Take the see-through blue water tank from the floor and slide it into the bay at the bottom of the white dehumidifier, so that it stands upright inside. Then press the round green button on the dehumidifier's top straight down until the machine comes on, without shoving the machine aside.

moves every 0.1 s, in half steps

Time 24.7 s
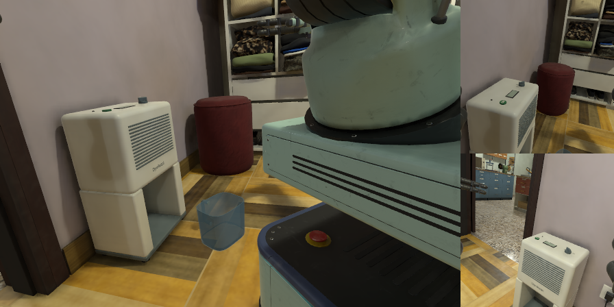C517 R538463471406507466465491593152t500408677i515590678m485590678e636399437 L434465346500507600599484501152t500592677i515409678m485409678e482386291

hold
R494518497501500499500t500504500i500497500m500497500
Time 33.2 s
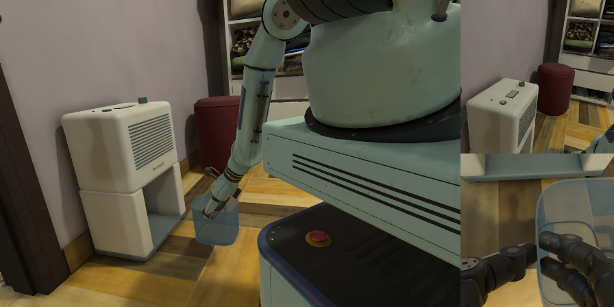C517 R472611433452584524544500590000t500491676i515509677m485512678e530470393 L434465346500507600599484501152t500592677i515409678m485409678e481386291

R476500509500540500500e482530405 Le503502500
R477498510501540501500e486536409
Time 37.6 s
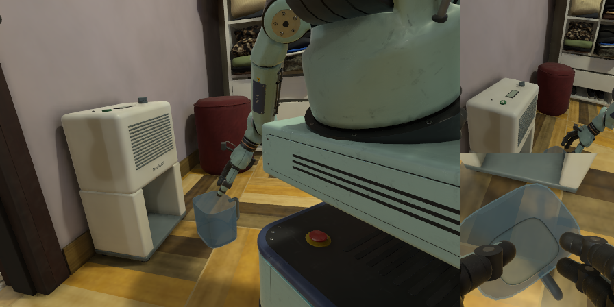C517 R486596455446584505508499600045t500466677i515533678m485533678e531469395 L434465346500507600599484501152t500592677i515409678m485409678e481386291

R530500521499462501500
R529500519499462501500
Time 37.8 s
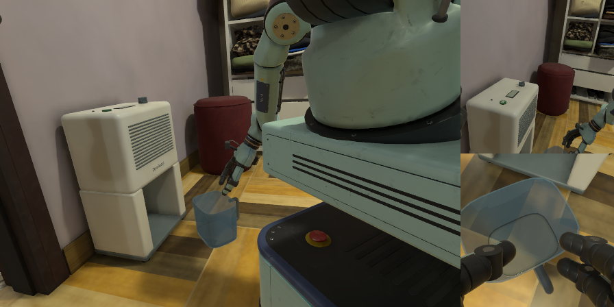C517 R489597457445584497494499600045t500466677i515533678m485533678e533469402 L434465346500507600599484501152t500592677i515409678m485409678e481386291

R529500522499462499500e522512556
R528500521499462499500e521518549
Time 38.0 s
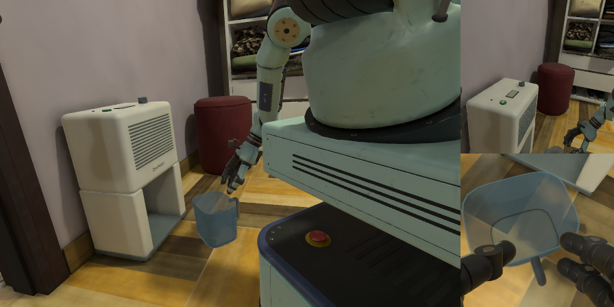C517 R492596459447584490480500598045t500466677i515533678m485533678e535470408 L434465346500507600599484501152t500592677i515409678m485409678e481386291

R530500521500462500500
R529500519499462501500
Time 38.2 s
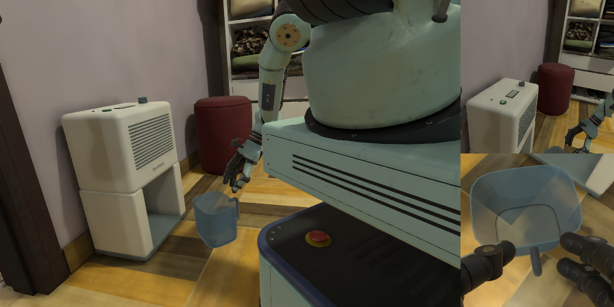C517 R495597461449584483467499594045t500466677i515533678m485533678e537472412 L434465346500507600599484501152t500592677i515409678m485409678e481386291

R526500519500464500500
R521500516499472499500
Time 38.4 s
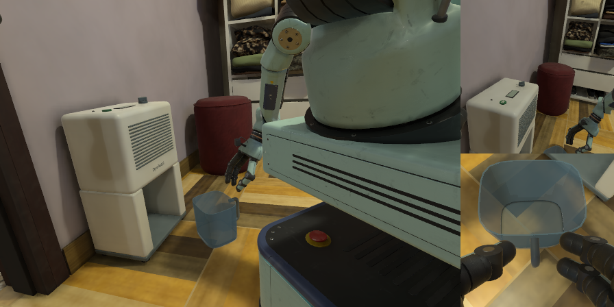C517 R498597463451584476455500589045t500466677i515533678m485533678e540473418 L434465346500507600599484501152t500592677i515409678m485409678e482386291

R514500512500480500500
R508500506500488500500
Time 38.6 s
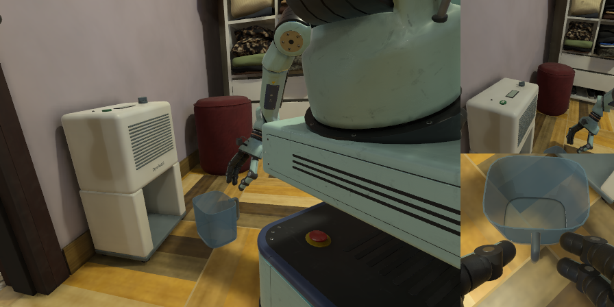C517 R499597464453584473450500587045t500466677i515533678m485533678e542474421 L434465346500507600599484501152t500592677i515409678m485409678e482386291

hold
hold
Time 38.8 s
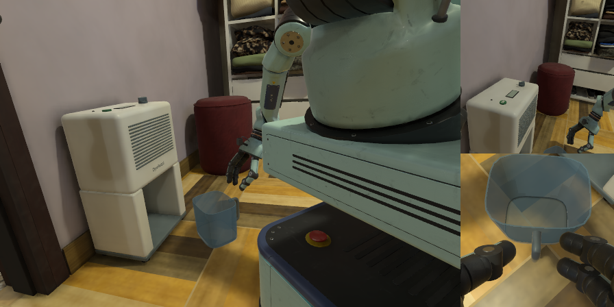C517 R499597464453584472449500586045t500466677i515533678m485533678e542475421 L434465346500507600599484501152t500592677i515409678m485409678e482386291

hold
R497528500t500504500i500497500m500496500
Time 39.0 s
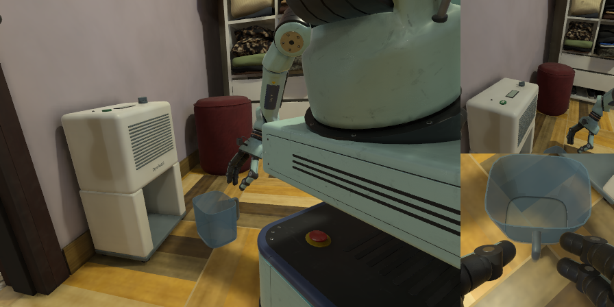C517 R499597464453584473449500586045t500466677i515533678m485533678e542475421 L434465346500507600599484501152t500592677i515409678m485409678e481386291

R494558497t500505500i500495500m500495500
R496580496499498501500t500505500m500495500e514572506
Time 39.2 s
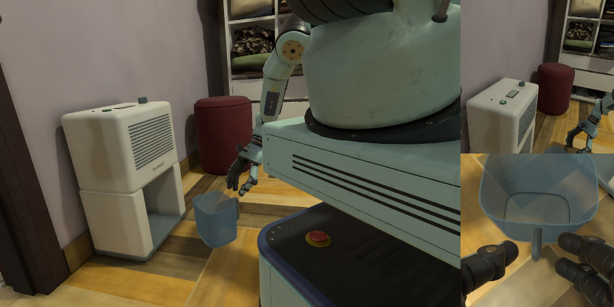C517 R498604463454584472449500586038t500469677i515530678m485529678e543480422 L434465346500507600599484501152t500592677i515409678m485409678e482386291

R494578497t500505500i500495500m500495500e515576505
R497572500t500505500i500495500m500495500
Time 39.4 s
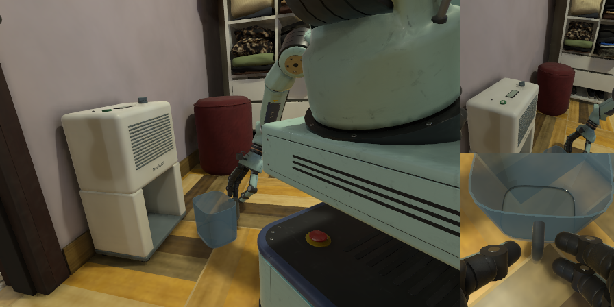C517 R498613463454584471448500585033t500472677i515527678m485527678e545488423 L434465346500507600599484501152t500592677i515409678m485409678e482386291

R496560498t500505500i500495500m500495500
R499546499t500505500i500495500m500495500
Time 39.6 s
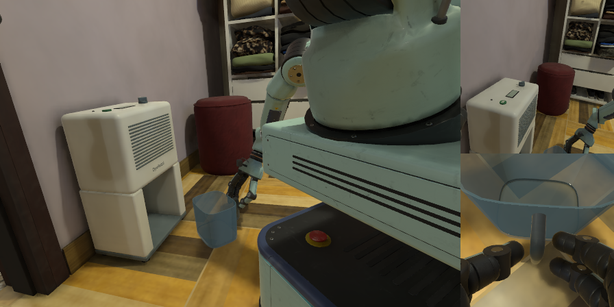C517 R497618463453584471448500585027t500475677i515524678m485524678e547494424 L434465346500507600599484501152t500592677i515409678m485409678e482387291

R499534499t500505500i500495500m500495500
R500516500t500505500i500495500m500495500
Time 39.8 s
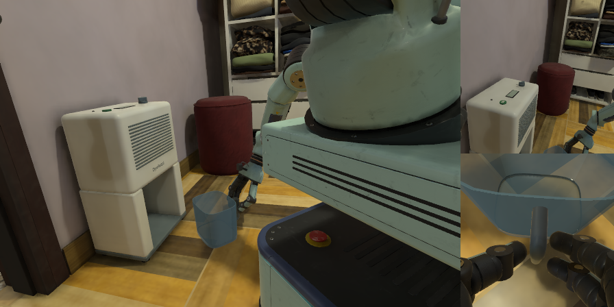C517 R497621463453584471448500585021t500478677i515521678m485521678e549498425 L434465346500507600599484501152t500592677i515409678m485409678e482387291

R500506500t500505500i500495500m500495500
Rt500505500i500495500m500495500
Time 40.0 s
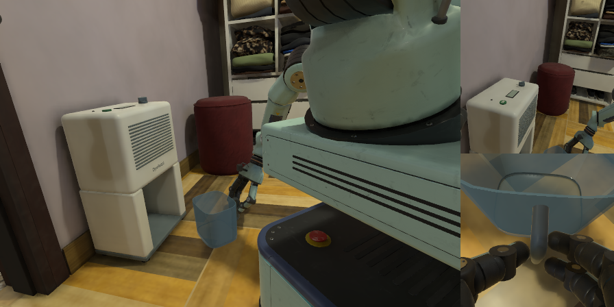C517 R497622463453584472448500585015t500481677i515519678m485518678e549498425 L434465346500507600599484501152t500592677i515409678m485409678e482387291

Rt500505500i500495500m500495500
Rt500500499i500495500m500495500
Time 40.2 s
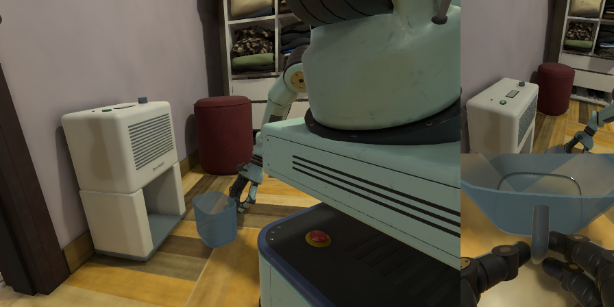C517 R497622463453584472448500585010t500483677i515516678m485515678e549498425 L434465346500507600599484501152t500592677i515409678m485409678e482387291

Rt500499500i500495500m500495500
Ri500495500m500495500
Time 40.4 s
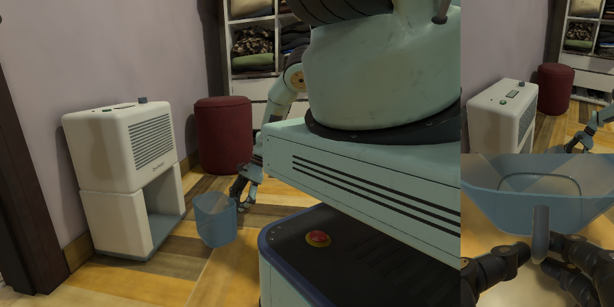C517 R497622463453584472448500585009t500482676i515513678m485514679e549498425 L434465346500507600599484501152t500592677i515409678m485409678e482387291

Ri500495500m500500499
Ri500495500m500501499
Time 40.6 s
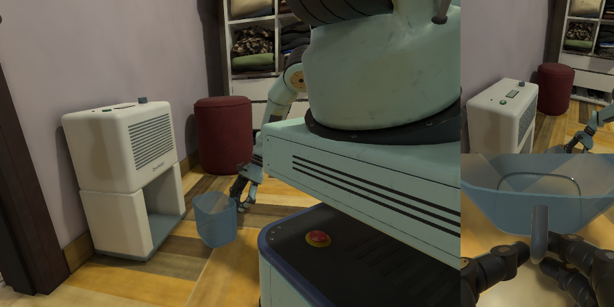C517 R497622463453584472448500585008t500481677i515510678m485513678e549498425 L434465346500507600599484501152t500592677i515409678m485409678e482387291

Rt500504499i500498499m500496499
Rt500509497i500496498m500491498
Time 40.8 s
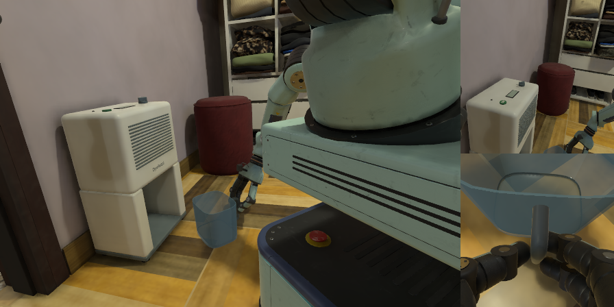C517 R497622463453584472448500585006t500482677i515508678m485513678e549498425 L434465346500507600599484501152t500592677i515409678m485409678e482387291

Rt500510496i500495497m500490497
Rt500510496i500495497m500490496
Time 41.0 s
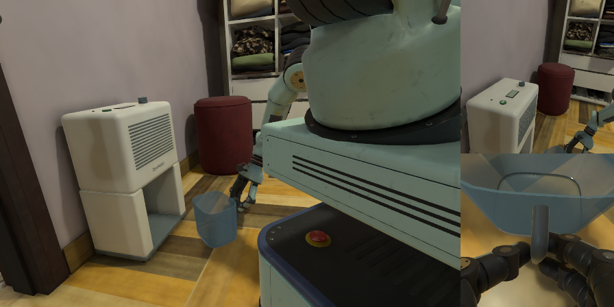C517 R497622463453584472448500585003t500484676i515507677m485512678e549498425 L434465346500507600599484501152t500592677i515409678m485409678e482387291

Rt500511495i500494497m500489496
Rt500513494i500493497m500488495
Rm500487495
Rt500515494i500493497m500486494
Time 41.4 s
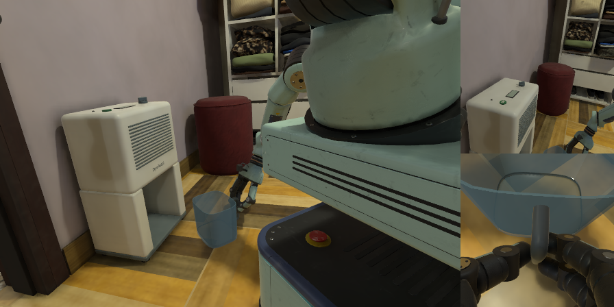C517 R497622463453584472448500585002t500484676i515506676m485512678e549498425 L434465346500507600599484501152t500592677i515409678m485409678e482387291

R501500501t500517492i500491496m500484493
Rt500518492i500490496m500483493
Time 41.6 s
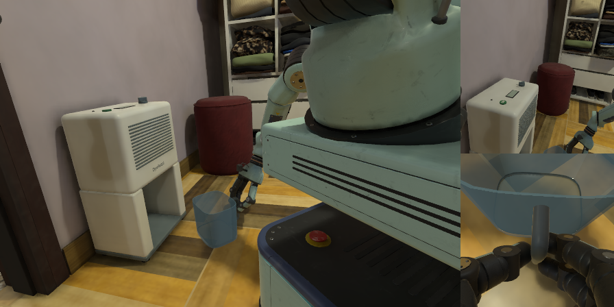C517 R497622463453584472448500585002t500485676i515506676m485511678e549498425 L434465346500507600599484501152t500592677i515409678m485409678e482387291

Rt500519491i500490495m500482492
R501500501
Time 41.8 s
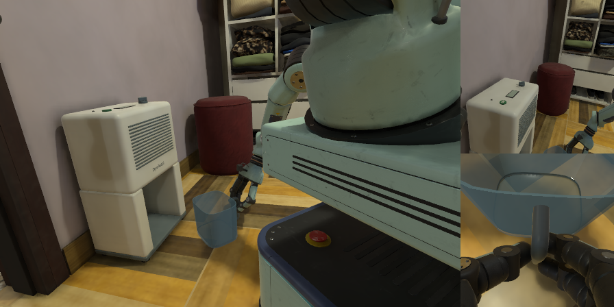C517 R497622463453584472448500585001t500485676i515505676m485511678e549498425 L434465346500507600599484501152t500592677i515409678m485409678e482387291

hold
hold
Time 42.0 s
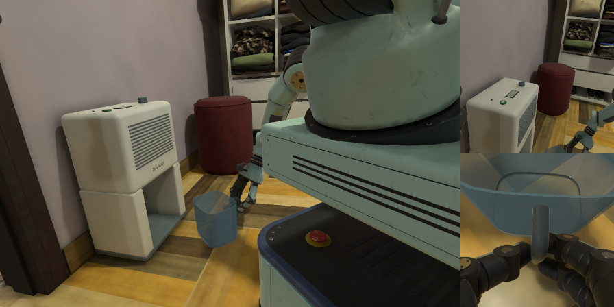C517 R497622463453584472448500585001t500485676i515505676m485511678e549499425 L434465346500507600599484501152t500592677i515409678m485409678e482387291

R500488500498500504500
R501474501498500510500
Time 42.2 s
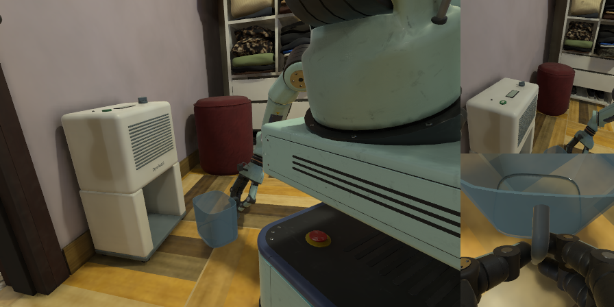C517 R498621463452583472448499585001t500485676i515506676m485511678e549498425 L434465346500507600599484501152t500592677i515409678m485409678e482387291

R500458500497502517500
R499446496495506521500
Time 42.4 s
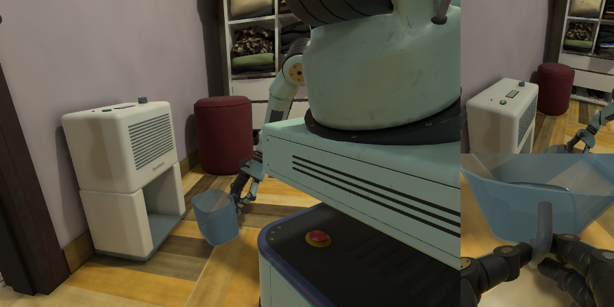C517 R498616463447580472449497586002t500485676i515507677m485511677e549494427 L434465346500507600599484501152t500592677i515409678m485409678e482387291

R493442490495514524500
R482444481498522524500
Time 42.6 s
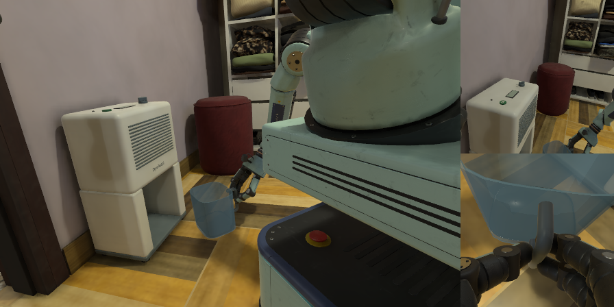C517 R496610462439575475455493589002t500485676i515507677m485511677e548488428 L434465346500507600599484501152t500592677i515409678m485409678e482387291

R466464463499528517500
R451480447498532510500
